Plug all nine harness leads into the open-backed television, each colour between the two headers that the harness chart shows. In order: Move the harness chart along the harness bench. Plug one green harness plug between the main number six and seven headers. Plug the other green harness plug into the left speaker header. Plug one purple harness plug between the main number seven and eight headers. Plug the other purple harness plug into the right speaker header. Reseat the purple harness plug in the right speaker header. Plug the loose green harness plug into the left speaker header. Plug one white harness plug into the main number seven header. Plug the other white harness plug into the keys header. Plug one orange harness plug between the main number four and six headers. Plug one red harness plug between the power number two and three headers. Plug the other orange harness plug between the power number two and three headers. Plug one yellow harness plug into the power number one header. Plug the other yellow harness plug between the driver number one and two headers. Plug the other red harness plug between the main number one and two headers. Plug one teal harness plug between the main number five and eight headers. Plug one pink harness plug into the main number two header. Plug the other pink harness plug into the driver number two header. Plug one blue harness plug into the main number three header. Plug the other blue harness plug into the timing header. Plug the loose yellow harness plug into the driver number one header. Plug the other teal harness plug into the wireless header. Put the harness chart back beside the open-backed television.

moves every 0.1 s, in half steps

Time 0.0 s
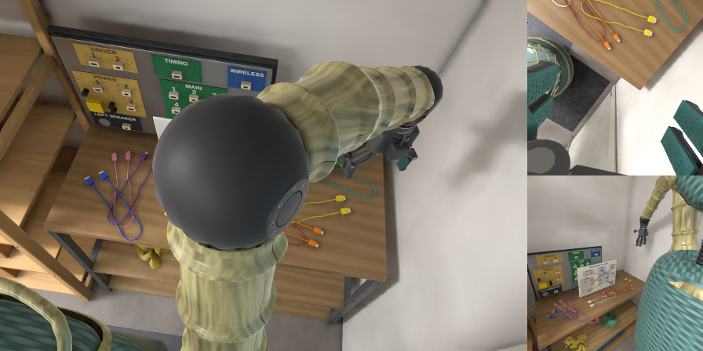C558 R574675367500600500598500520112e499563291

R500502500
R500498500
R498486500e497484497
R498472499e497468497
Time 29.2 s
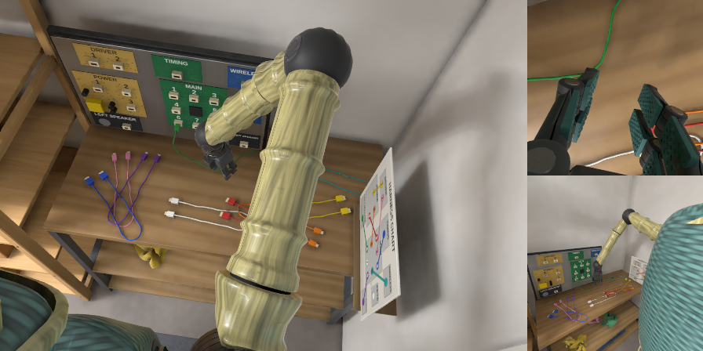C558 R490776426514598516574500433045e533616379

R515532554
R508522541
R501512522
hold
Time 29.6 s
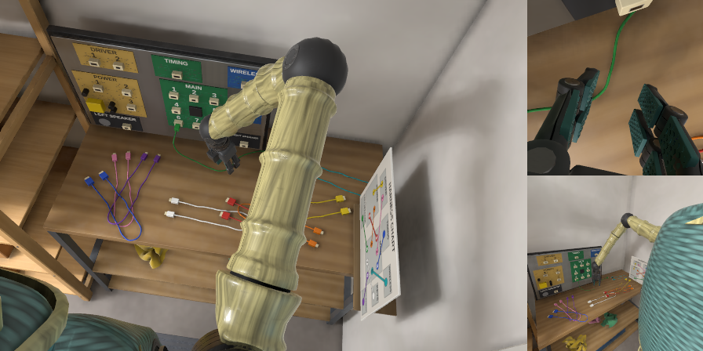C558 R492780433515598515574499433045e533623382

R498500500
hold
R502504501500500500475
R508522517
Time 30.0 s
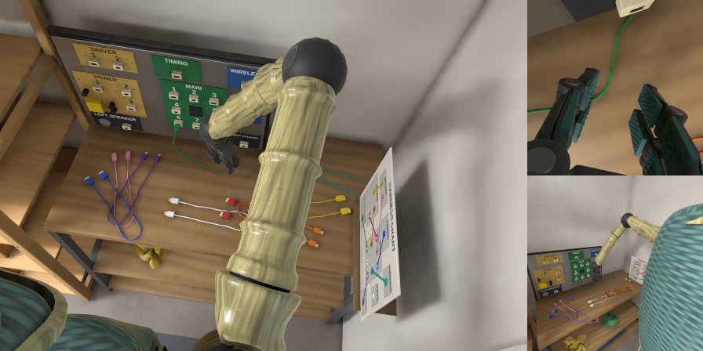C558 R492780434515598516574500433041e533623382

R514540532
R517546535
R513542530502500501500e506536507
R508534515
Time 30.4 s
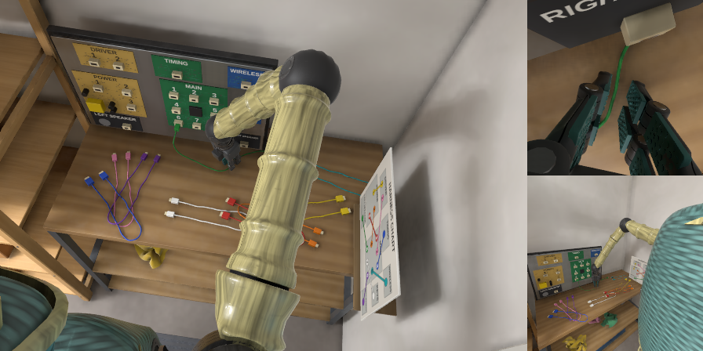C558 R496789441515598516574500433020e532632384

R501528504
R498514500
hold
hold
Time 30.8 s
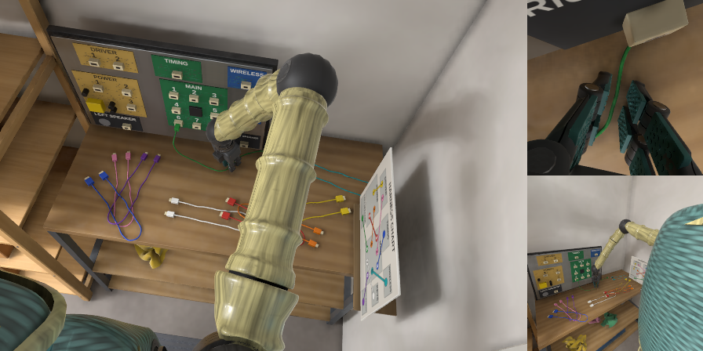C558 R496792441514598516574500433020e532635385

R500504498500500500480
hold
hold
R498502500
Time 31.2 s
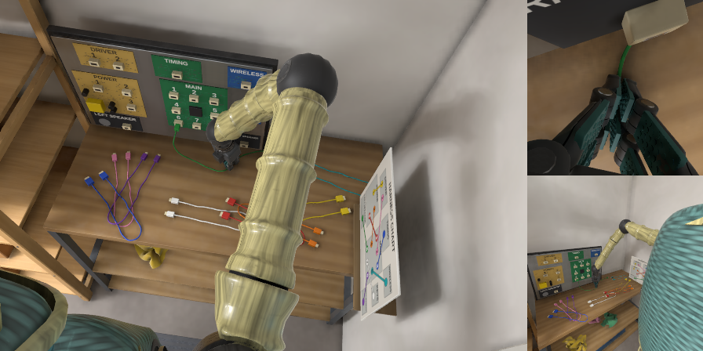C558 R496792441515598516574500433003e532635385

hold
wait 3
R500486500
R498466499
R490448486500502500500e515450484
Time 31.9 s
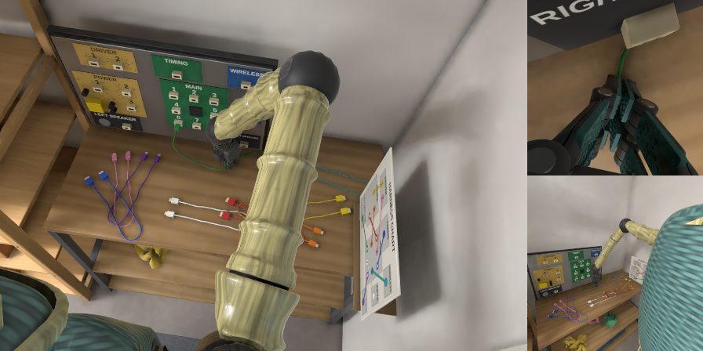C558 R496788441514598516574501433003e532632384

R480440468500504500500e510444483
R461444441500508500500e492434483
R443452417500510498500e472432486
R432456405498512499500
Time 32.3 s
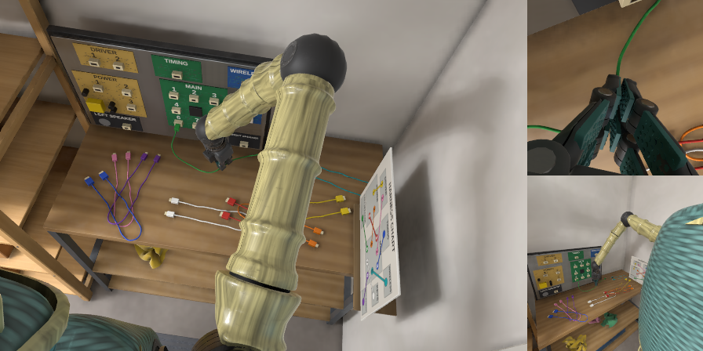C558 R488776429515597516570501429003e530619381

R428456406498512500500
R426458413498512500500e456448488
R420460416498512500500e452452489
R416462421498512499500e446456490
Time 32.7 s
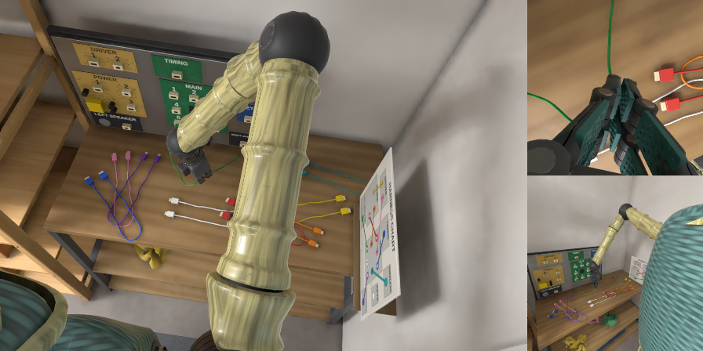C558 R472766410516598515564501423003e520608379

R411464427498512499500e442462491
R418474439498510500500e445474495
R429488459498510500500e451488499
R444512491500510500500e459510508
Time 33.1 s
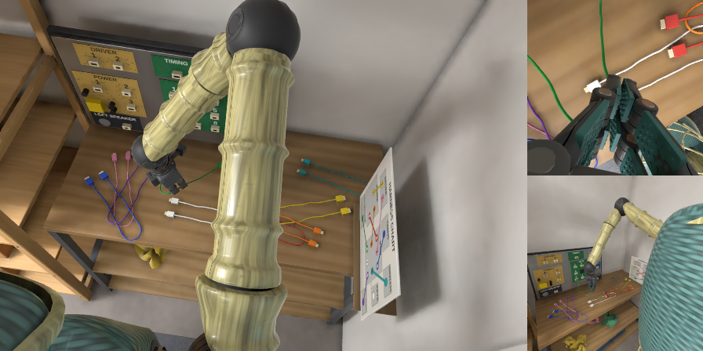C558 R457760398518598513558500419002e507603378

R459534518500510500500
R470552540500510502500
R478562555500508502500
R483566559500508500500e483564525
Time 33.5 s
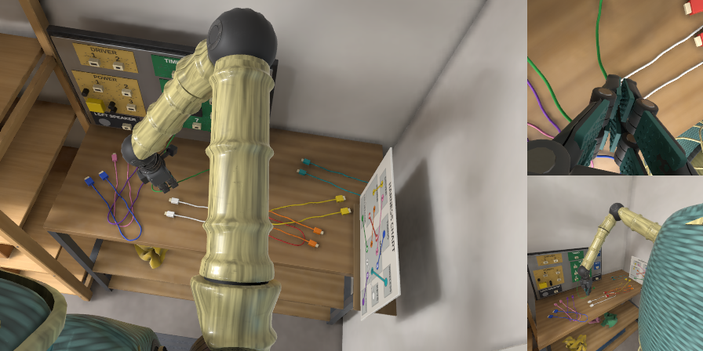C558 R448770404519598511551500414002e500613382

R483566559500508500500e487566524
R484566553502506501500e486562520
R486564544502506501500e481554515
R492562527e480548511
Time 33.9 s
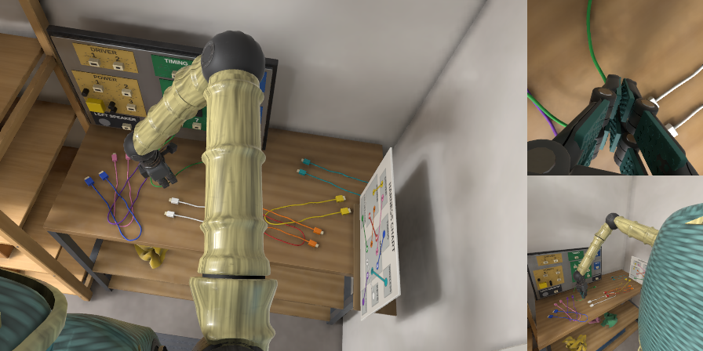C558 R445782414519598510547499412002e496628387

R498554511e485536508
R500532502e495516503
R500512498e498502500
Re504494499
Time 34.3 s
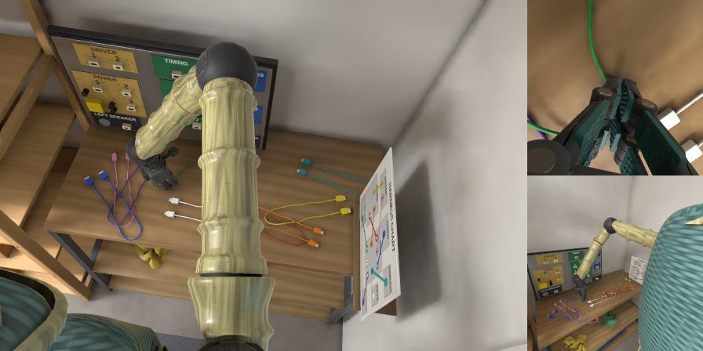C558 R444791417519598510546500411002e494634388

hold
hold
hold
hold
